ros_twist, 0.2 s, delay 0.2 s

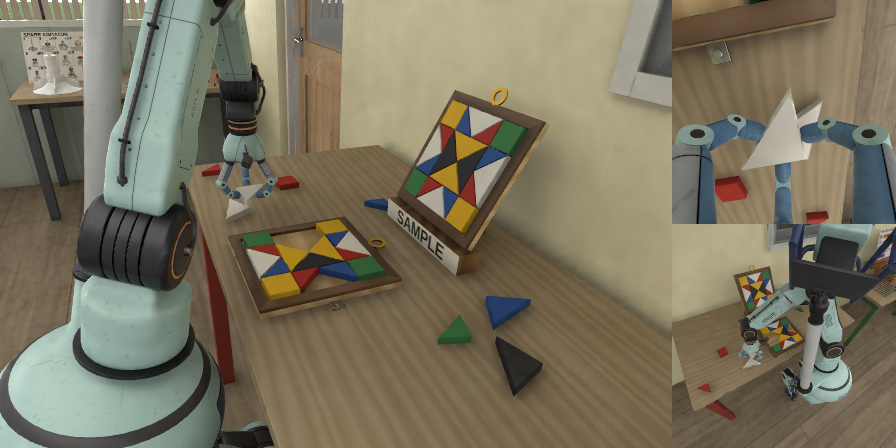R 189 372 874, 0 2 -100, -77 64 1, 41, tips 0 -31 133, 23 13 132, -24 13 132. Base. Camera -18 -606 1323, 36 81 -47, 92 -39 2

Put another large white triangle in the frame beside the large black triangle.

twist: {linear: {x: 0.051, y: -0.272, z: 0.000}, angular: {x: 0.01, y: -0.02, z: -0.73}}
gripper: {position: 0.026}
thumb: {thumb_x: 0.000, thumb_y: 0.000, thumb_z: 0.000}
index: {index_x: 0.000, index_y: 0.000, index_z: 0.000}
middle: {middle_x: 0.000, middle_y: 0.000, middle_z: 0.000}
cmd_vel: {linear: {x: 0.000, y: 0.000}, angular: {z: 0.00}}
